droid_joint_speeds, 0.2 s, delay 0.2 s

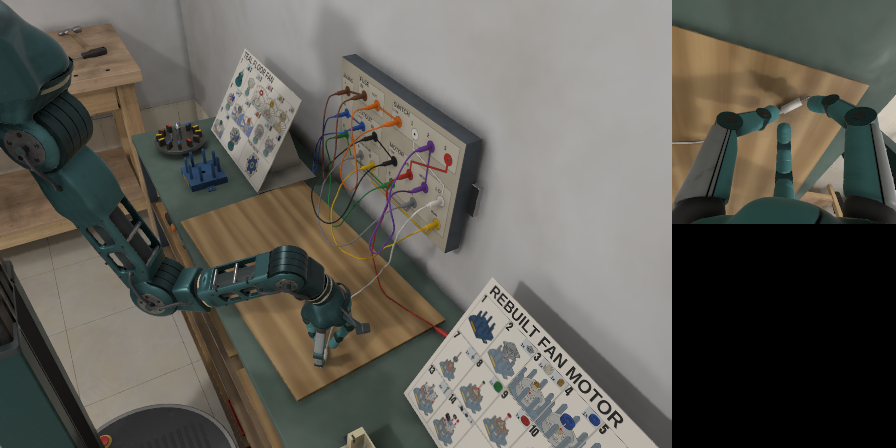R joints 37 14 103 16 -81 156, 439 -237 893, -2 -1 -100, -98 18 1, 31, tips 0 -16 152, 35 20 153, -14 8 153. Torso joints 724. Base. Camera 121 -834 1766, 38 67 -63, 88 -48 2

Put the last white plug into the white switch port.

[-0.01, -0.05, -0.03, 0.01, 0.11, -0.02, 0.79, 0.000, 0.000, 0.000, 0.000, 0.000, 0.000, 0.000, 0.000, 0.000, 0.000, 0.000, 0.000, 0.00]
